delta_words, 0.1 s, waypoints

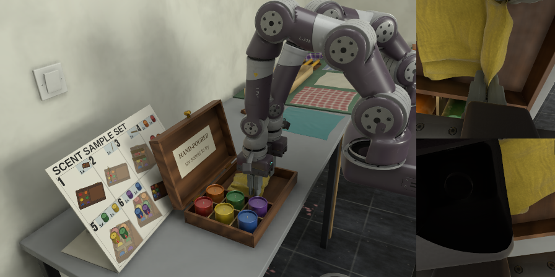R 161 601 941, 0 100 0, -86 0 52, 3. L 103 607 848, 0 100 1, 86 0 -51, 7. Base. Camera 650, -3 45 89, 100 6 0

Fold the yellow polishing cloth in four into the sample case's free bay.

R right 7 down 9 near 4 tipaway 0 open 3 L right 7 down 7 near 5 cw 1 open 1 B500501500
